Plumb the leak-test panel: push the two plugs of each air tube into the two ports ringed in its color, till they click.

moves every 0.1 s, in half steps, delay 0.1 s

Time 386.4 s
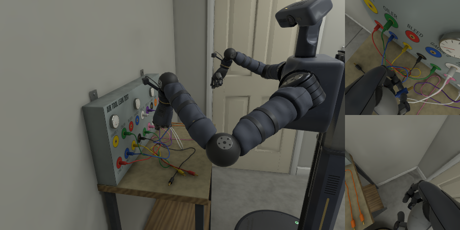C521 R564579576486585450460542582011t517528606i517566608m506543574r490540566l478539560e653561599 L485587464512560579543425551001t519465607i518443609m507455563r490457556l478459550e532577381

L464506523524440493500
L456506525523446494500
L449506523517452497500e498524537
L454504519510468498500
L466502512506486500500
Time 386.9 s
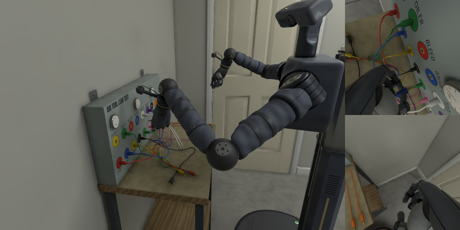C521 R564579576486585450460542582011t517528606i517566608m506543574r490540566l478539560e653560599 L472588470473545585513414550001t519465607i518443609m507455563r490457556l478459550e531583389

L482500504t502476483i506524481
hold
hold
hold
hold
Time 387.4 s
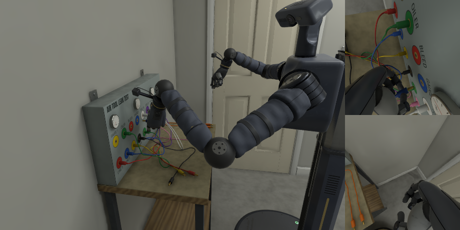C521 R564579576486585450460542582011t517528606i517566608m506543574r490540566l478539560e653560599 L468588471470544585511413549000t519465607i518443609m507455563r490457556l478459550e531583390

L489498497500504503500t502475482i506525480
L477496495500508506500t502474481i506526479
L479496496501506504500
L486498500t502476482i506525480m500499500
L492500503t501479486i505522484m500499499r499499499l500499499
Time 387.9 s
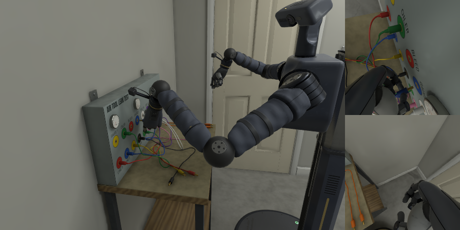C521 R564579576486585450460542582011t517528606i517566608m506543574r490540566l478539560e653560599 L464587471472542586515413547000t519464607i518443609m507455562r490457556l478459550e530582390

L493500504t500483490i504518488m500499498
L496500501t499487492i503515490m500500499
Lt500487492
hold
hold
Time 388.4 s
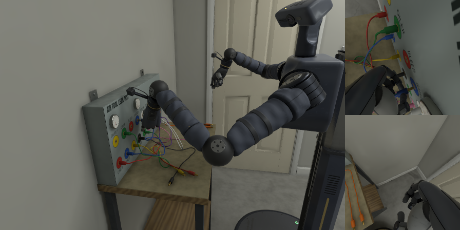C521 R564579576486585450460542582011t517528606i517566608m506543574r490540566l478539560e653560599 L463587471472542586515413548001t519465607i519443609m507455561r489456555l478458550e530582391

Lm500500501r500500501l500501501
hold
L500500500499500499500
L499500501497498492500
L500500503497496486500
L497500503498496490500
